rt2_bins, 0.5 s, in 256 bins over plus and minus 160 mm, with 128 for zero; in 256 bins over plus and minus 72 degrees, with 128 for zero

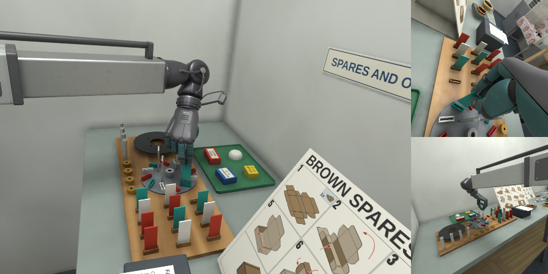R 745 -52 958, 3 3 -100, -63 -78 -4, 0, tips 15 40 121, 24 54 121, 7 54 123, -8 28 65, -17 31 57. Base. Camera 439 -605 1335, 49 76 -43, 86 -50 9

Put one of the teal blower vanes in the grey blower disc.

0 132 133 122 127 130 130 255 128 128 128 128 128 128 128 128 128 128 128 128 128 128 128 128 128 128
